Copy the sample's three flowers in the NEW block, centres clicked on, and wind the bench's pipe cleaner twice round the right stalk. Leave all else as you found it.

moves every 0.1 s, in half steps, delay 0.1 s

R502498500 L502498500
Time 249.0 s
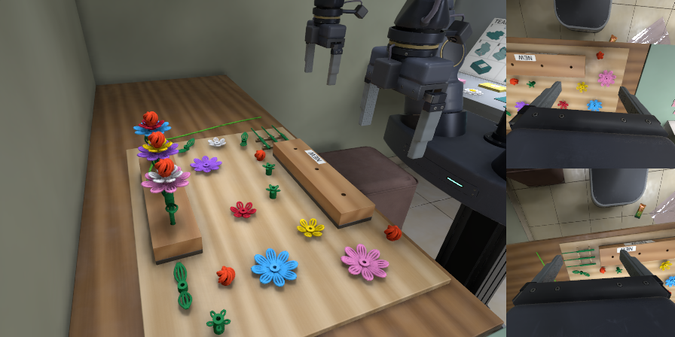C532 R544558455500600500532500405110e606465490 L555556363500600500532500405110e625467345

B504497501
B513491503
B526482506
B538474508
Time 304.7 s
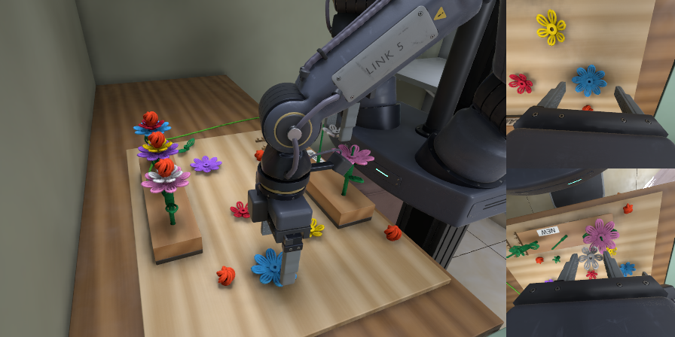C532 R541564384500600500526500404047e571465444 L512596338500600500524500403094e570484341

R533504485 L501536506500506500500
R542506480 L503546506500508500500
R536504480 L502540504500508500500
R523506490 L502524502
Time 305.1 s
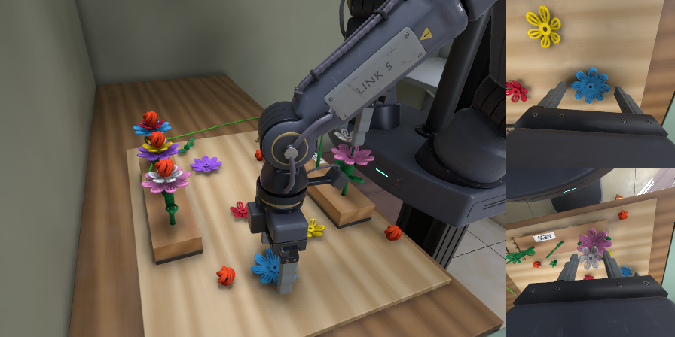C532 R547565381500600500526500404047e573465443 L512603339500600500520500402094e567487340

R508508497 L500508502498500500483
R502514502
R500516502 L500498504500500500500
L502498502
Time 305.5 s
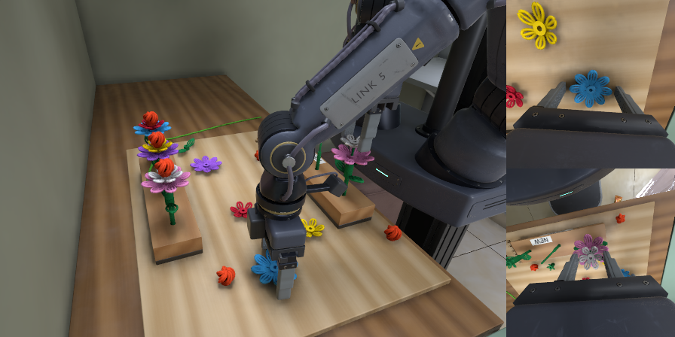C532 R549567380500600500526500404047e574466441 L512605339500600500519500402091e565489340

hold
hold
hold
hold
R502512502
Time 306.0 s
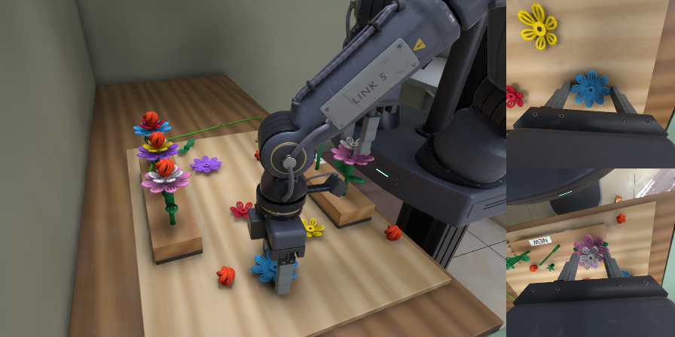C532 R549568380500600500526500404047e574466440 L512605339500600500519500402077e565489340

R502522502500500500521
R502518504
hold
hold
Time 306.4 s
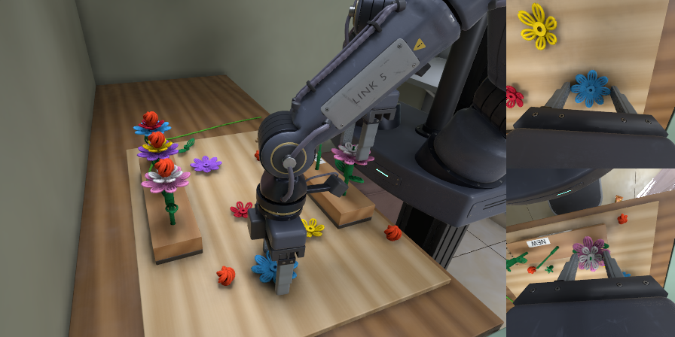C532 R549571380500600501526500404047e574467438 L512605339500600500519500402077e565489340

hold
hold
hold
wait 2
R500500502
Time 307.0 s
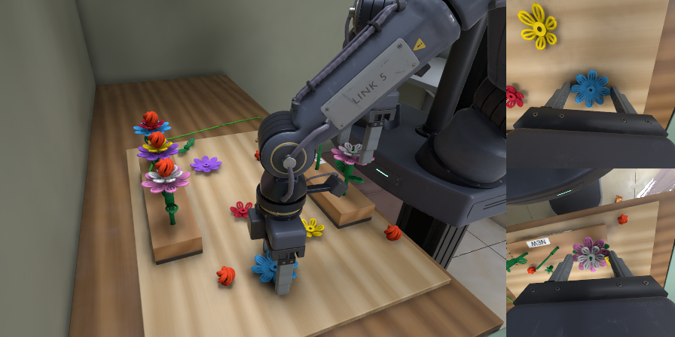C532 R549571380500600500526500404068e574467438 L512605339500600500519500402077e565489340

hold
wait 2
R496470504500498500500
R487446511500496500462
R459450532498486500500
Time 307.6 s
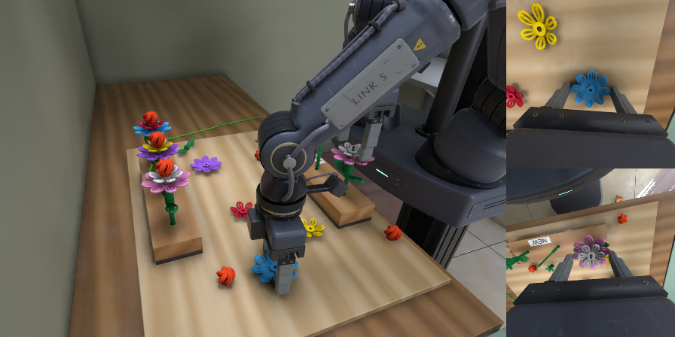C532 R548568380500600500527500404068e574466439 L512605339500600500519500402077e565489340

R431478553500478500500 L500494502
R414506564500472500500 L500470504
R406526567500470500500 L503440508500498500500
R408534567500470502500 L508412521500494502500
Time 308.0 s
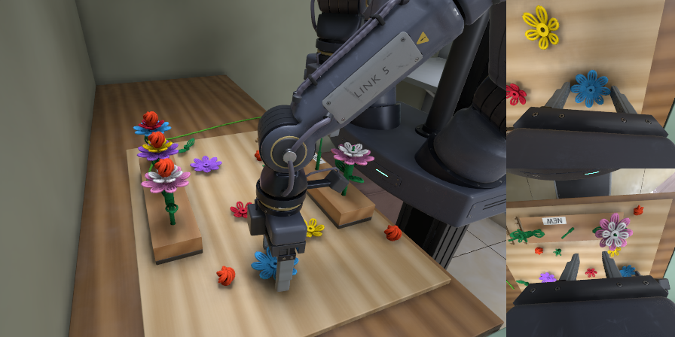C532 R533565390500600500543500410036e567464448 L512602339500600500519500402077e566488340

R410536565500470502500 L516402537500488500500
R410536565500470500500 L524406560500480500500
R408536567500470500500e444516507 L529420578500474500500
R408536567500470502500 L535438593500468500500
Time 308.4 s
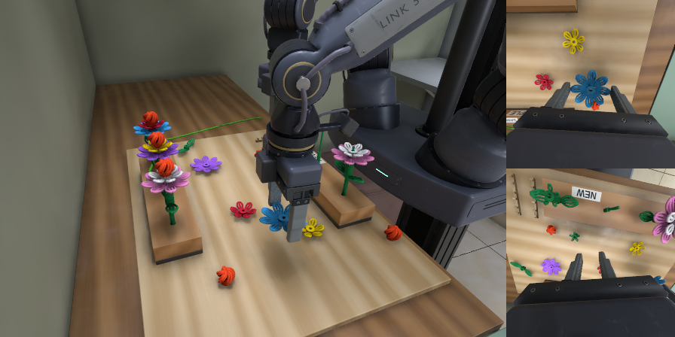C532 R514573403501600500561499421030e555466451 L515583348499600500529500404077e576477346

R408536567500468502500 L540448603500466498500
R408536565500468502500 L540456605500464498500
R406536565500468500500 L540458607500464500500
R408536565500470500500 L540458605500464500500
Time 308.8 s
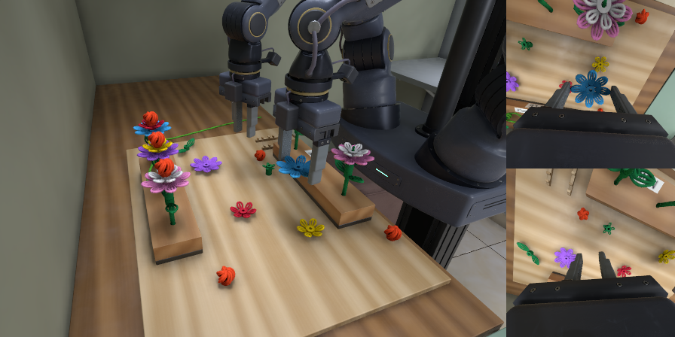C532 R494580417500600500577500436030e543470454 L522572369500600500552500415077e585469355

R410536565500470502500 L542458604502464500500
R410536565500470502500 L542458604502464500500e525486526
R408536565500470502500 L542458606502464500500
R408536565500470500500 L540458605500462500500
